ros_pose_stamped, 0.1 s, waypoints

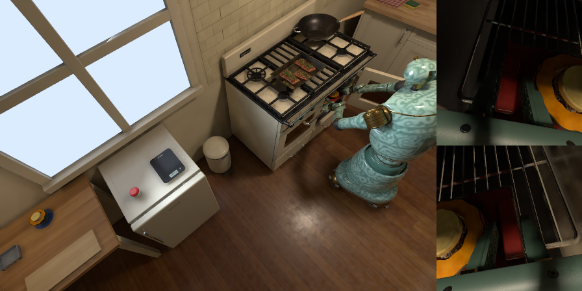R 725 -166 518, 75 20 -63, 26 -97 0, 30. L 652 103 519, 76 20 -61, 26 -97 0, 30. Base. Camera -313 1282 2218, 51 -10 -85, -40 -91 -13
right_pose: {position: {x: 0.7246, y: -0.1659, z: 0.5184}, orientation: {x: -0.894, y: -0.117, z: -0.428, w: 0.054}}
right_gripper: {position: 0.0295}
left_pose: {position: {x: 0.6522, y: 0.1031, z: 0.5192}, orientation: {x: -0.890, y: -0.116, z: -0.436, w: 0.057}}
left_gripper: {position: 0.0295}
base: {forward: 0.0000, left: 0.0000, turn_left: 0.000}

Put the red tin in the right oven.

right_pose: {position: {x: 0.6727, y: -0.1814, z: 0.5220}, orientation: {x: -0.893, y: -0.116, z: -0.431, w: 0.053}}
left_pose: {position: {x: 0.5988, y: 0.0903, z: 0.5225}, orientation: {x: -0.893, y: -0.113, z: -0.431, w: 0.056}}
base: {forward: 0.0001, left: 0.0000, turn_left: 0.000}
